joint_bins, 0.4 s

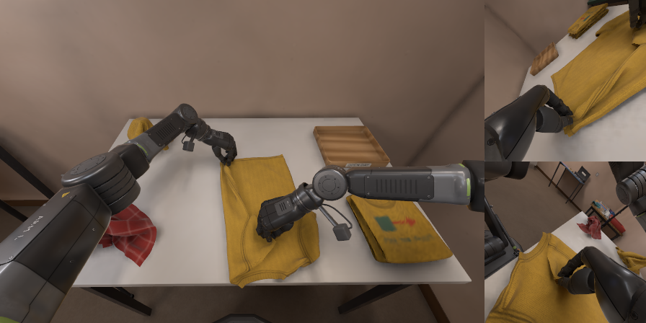R joints 91 46 -113 113 114 -36 -55, 351 -77 810, -2 8 -100, -19 98 8, 0, tips 16 41 125, 22 52 126, 8 52 126, -12 47 121, -28 49 109. L joints 77 9 -74 28 113 -67 -78, 632 54 806, 1 -10 -99, -9 99 -10, 0, tips 16 -40 125, 22 -52 126, 6 -51 126, -13 -47 122, -28 -49 109. Torso joints 257. Base. Head 0 42. Camera 113 -1 1347, 69 0 -72, 0 -100 0

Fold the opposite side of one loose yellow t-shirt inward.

128 127 128 128 128 128 129 0 128 128 128 128 128 128 128 128 128 128 128 128 128 128 128 128 127 128 126 128 128 127 0 128 128 128 128 128 128 128 128 128 128 128 128 128 128 128 128 128 128 128 128 128
